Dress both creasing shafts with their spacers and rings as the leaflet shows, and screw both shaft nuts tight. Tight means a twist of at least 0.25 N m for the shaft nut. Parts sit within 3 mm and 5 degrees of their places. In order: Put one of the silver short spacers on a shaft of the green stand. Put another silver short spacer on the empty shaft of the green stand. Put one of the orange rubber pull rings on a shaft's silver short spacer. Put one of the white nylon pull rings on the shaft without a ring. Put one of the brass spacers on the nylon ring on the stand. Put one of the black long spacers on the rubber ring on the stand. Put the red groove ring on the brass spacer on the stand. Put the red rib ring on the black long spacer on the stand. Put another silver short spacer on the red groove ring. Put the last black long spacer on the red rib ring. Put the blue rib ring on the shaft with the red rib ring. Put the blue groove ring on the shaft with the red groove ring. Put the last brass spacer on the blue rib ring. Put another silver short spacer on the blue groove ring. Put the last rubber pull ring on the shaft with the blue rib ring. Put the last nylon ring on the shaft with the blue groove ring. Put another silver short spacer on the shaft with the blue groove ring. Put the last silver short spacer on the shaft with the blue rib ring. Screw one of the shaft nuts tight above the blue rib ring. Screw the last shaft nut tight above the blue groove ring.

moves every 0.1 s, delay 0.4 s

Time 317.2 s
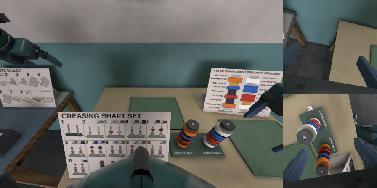C541 R582562281500600501496501400089e634535233 L395545348500579562600500501110e367529251 E500541

R500500501
hold
hold
hold
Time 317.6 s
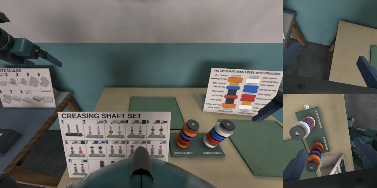C541 R581561277500600500501500400089e634535231 L395545348499579562600500501110e367529250 E500541

hold
hold
hold
hold
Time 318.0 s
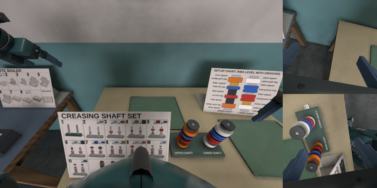C541 R582560277500600500501500400089e634535232 L395545348499579562600500501110e367529250 E500541

hold
hold
hold
hold
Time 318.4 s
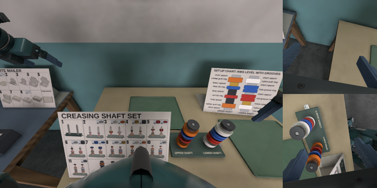C541 R582560277500600500501500400089e634535232 L395545348499579562600500501110e367529250 E500541

done
